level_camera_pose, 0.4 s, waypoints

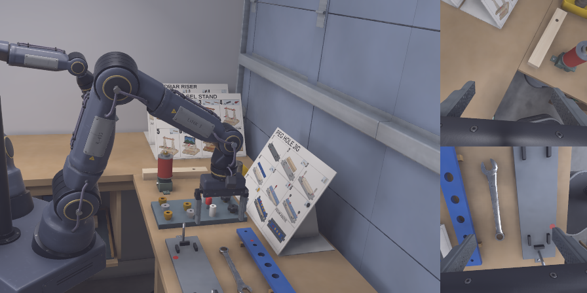R 42 586 1060, 0 100 0, -96 0 -28, 110. L -385 488 1614, 39 86 32, 63 0 -77, 110. Base. Camera 747, 3 34 94, 100 -7 0
R511646515500600500404500472110 L404622653539586532563500423110 B500500500

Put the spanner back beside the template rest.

done
